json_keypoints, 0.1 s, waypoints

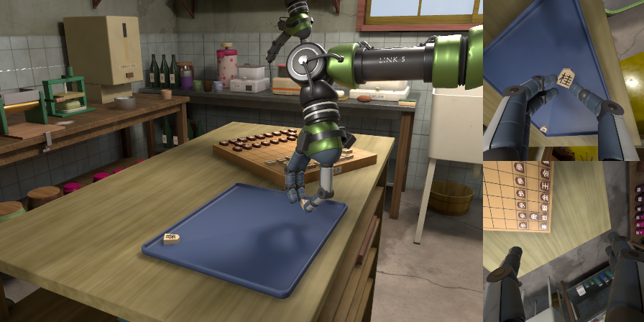R 744 -199 250, 27 0 -96, 96 -11 26, 126, tips 0 -75 146, 12 74 147, -12 74 147. L 397 314 55, 21 5 -98, -90 41 -17, 16, tips 0 18 145, 12 -17 146, -12 -14 146. Base. Camera 81 911 349, 58 -75 -31, -79 -61 -1
{"right": {"points": [711.9, -199.8, 366.1, 673.7, -191.3, 231.2, 813.8, -207.4, 269.6], "thumb": [0.0, -74.9, 145.6], "index": [11.5, 73.7, 146.7], "middle": [-11.5, 73.7, 146.7]}, "left": {"points": [372.2, 308.2, 172.1, 381.1, 321.5, 51.8, 413.7, 306.5, 58.1], "thumb": [0.0, 17.8, 145.0], "index": [11.5, -17.4, 146.2], "middle": [-11.5, -14.2, 145.5]}, "base": [0.0, 0.0, 0.000]}

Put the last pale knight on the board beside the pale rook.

{"right": {"points": [713.1, -199.5, 365.5, 674.8, -191.2, 230.6, 814.9, -207.2, 269.0]}, "left": {"points": [371.7, 219.3, 185.3, 393.0, 216.9, 66.1, 423.7, 217.4, 76.0], "thumb": [0.0, 15.5, 143.5], "index": [11.5, -14.9, 145.4], "middle": [-11.5, -14.4, 145.4]}, "base": [0.0, -0.1, 0.000]}
